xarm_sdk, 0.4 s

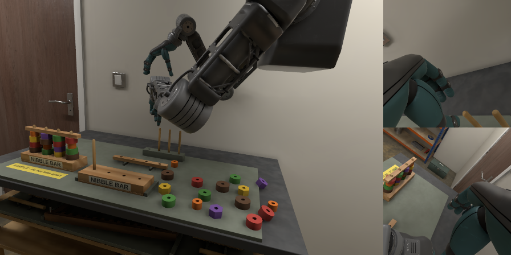R 483 -147 403, 0 0 -100, 100 0 0, 96, tips 15 -12 123, 21 106 124, 4 106 125, -13 107 122. L 485 -169 189, 11 -19 -97, -49 85 -22, 30, tips 15 -24 124, 24 -69 125, 7 -69 125, -10 -40 66. Base. Camera 94 735 400, 24 -94 -23, -96 -26 7
right.set_servo_cartesian([483.5, -147.4, 402.8, -180.0, 0.0, 90.0])
right.set_gripper_position(850)
right.move_thumb(14.9, -12.0, 123.1)
right.move_index(21.1, 105.6, 124.2)
right.move_middle(3.9, 106.3, 125.3)
right.move_ring(-12.6, 106.7, 121.6)
left.set_servo_cartesian([484.7, -169.0, 188.5, -167.1, 0.0, -150.1])
left.set_gripper_position(267)
left.move_thumb(15.2, -24.0, 124.1)
left.move_index(23.7, -68.8, 125.4)
left.move_middle(6.6, -69.4, 125.3)
left.move_ring(-10.2, -40.3, 66.2)
base.move(0.0, 0.0, 0.0)

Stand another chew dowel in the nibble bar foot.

right.set_servo_cartesian([483.4, -147.4, 402.6, -180.0, 0.0, 90.0])
left.set_servo_cartesian([475.7, -173.4, 131.1, -167.1, 0.0, -150.2])
left.set_gripper_position(177)
left.move_thumb(15.3, -28.9, 124.1)
left.move_index(23.7, -63.8, 125.4)
left.move_middle(6.6, -63.2, 125.4)
left.move_ring(-10.3, -40.6, 65.5)
base.move(0.2, 0.0, 0.0)
